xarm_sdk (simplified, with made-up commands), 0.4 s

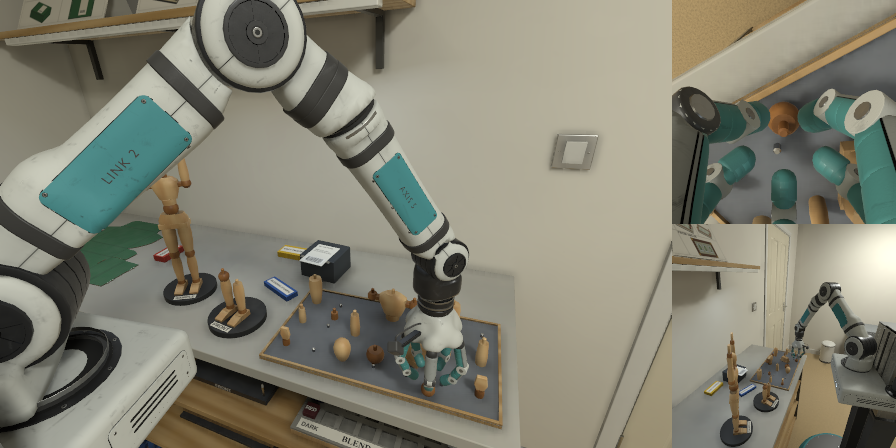R 384 -422 64, 0 0 -100, 100 0 0, 40, tips 0 -28 146, 27 -8 146, 17 23 146, -16 23 147, -27 -9 147. Camera -141 -408 600, 88 26 -41, 26 -96 -4
arm.set_servo_cartesian([383.5, -422.0, 63.7, 180.0, 0.0, 90.0])
arm.set_gripper_position(216)
arm.move_thumb(0.0, -28.1, 146.4)
arm.move_index(26.6, -8.4, 146.3)
arm.move_middle(16.5, 22.9, 146.5)
arm.move_ring(-16.3, 22.6, 146.9)
arm.move_little(-26.6, -8.7, 146.9)

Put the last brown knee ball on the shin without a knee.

arm.set_servo_cartesian([384.3, -421.7, 57.8, 180.0, 0.0, 90.0])
arm.set_gripper_position(214)
arm.move_thumb(0.0, -28.2, 146.4)
arm.move_index(26.7, -8.3, 146.2)
arm.move_middle(16.7, 22.9, 146.4)
arm.move_ring(-16.3, 22.7, 146.9)
arm.move_little(-26.2, -8.9, 146.8)
